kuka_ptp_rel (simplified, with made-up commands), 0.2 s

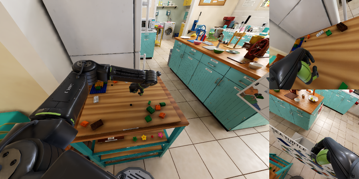R joints 134 52 -87 47 -103 112 -128, 479 -503 1288, 7 41 -91, 54 -78 -32, 0, tips 16 40 124, 23 54 126, 5 54 125, -13 51 121, -27 51 109. L joints 94 30 -102 94 64 -103 130, 533 199 913, 2 0 -100, -40 -92 -1, 4, tips 18 -33 107, 18 -61 108, 6 -43 74, -10 -40 66, -21 -39 59. Torso joints 384. Base. Head 24 41. Camera 101 32 1361, 69 30 -66, 40 -92 0

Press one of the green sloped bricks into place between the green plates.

R: PTP_REL {A1 -0.07, A2 0.13, A3 0.03, A4 0.29, A5 0.05, A6 -0.01, A7 0.17}
R: GRIP(0.4)
L: PTP_REL {A1 -0.65, A2 -5.36, A3 0.89, A4 -1.37, A5 -1.31, A6 0.86, A7 -2.87}
L: GRIP(4.3)
